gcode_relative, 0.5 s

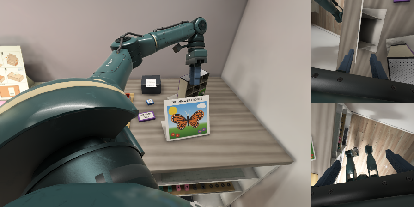R 403 -106 351, 0 0 -100, 0 -100 0, 110. L 486 391 207, -24 -40 -88, 41 78 -47, 40. Base. Head 57 40. Camera 76 71 506, 42 64 -65, 84 -55 0

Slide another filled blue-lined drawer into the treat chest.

T2 G91 G1 X-38.4 Y-8.8 Z-19.9 A-1.6 B0.0 C4.6 S39.7
